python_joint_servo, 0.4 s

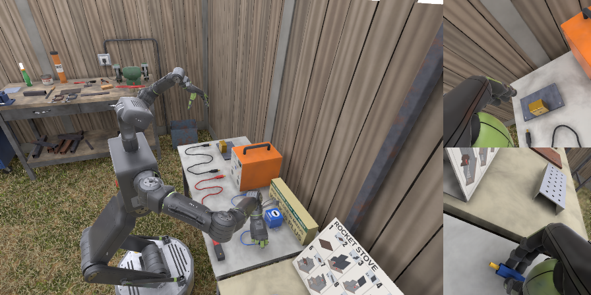R joints 82 57 -102 89 -119 99 -32, 468 -448 40, 9 -3 -100, -36 -93 -1, 10, tips 15 34 124, 24 58 125, 6 59 125, -9 40 61, -20 39 55. L joints 125 56 -79 99 90 -99 43, 459 271 448, 0 0 -100, -100 0 0, 96, tips 15 12 123, 21 -106 124, 4 -106 125, -13 -107 122, -28 -104 102. Torso joints 381. Base. Camera -45 -951 1047, 40 72 -56, 88 -47 3
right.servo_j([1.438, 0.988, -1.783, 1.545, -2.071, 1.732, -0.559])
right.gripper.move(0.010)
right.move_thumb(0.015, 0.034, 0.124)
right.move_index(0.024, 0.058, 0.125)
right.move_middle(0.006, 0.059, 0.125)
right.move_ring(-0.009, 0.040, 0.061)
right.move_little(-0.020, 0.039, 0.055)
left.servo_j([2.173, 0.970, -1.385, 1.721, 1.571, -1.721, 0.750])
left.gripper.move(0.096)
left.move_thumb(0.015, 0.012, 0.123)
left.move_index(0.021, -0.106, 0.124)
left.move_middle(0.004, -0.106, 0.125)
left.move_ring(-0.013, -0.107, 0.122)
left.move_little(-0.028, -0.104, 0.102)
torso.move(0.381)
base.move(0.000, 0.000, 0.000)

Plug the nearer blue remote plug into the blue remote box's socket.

right.servo_j([1.459, 1.012, -1.683, 1.639, -1.956, 1.641, -0.632])
right.gripper.move(0.000)
right.move_thumb(0.017, 0.052, 0.117)
right.move_index(0.022, 0.048, 0.121)
right.move_middle(0.005, 0.051, 0.121)
right.move_ring(-0.009, 0.041, 0.057)
right.move_little(-0.021, 0.040, 0.053)
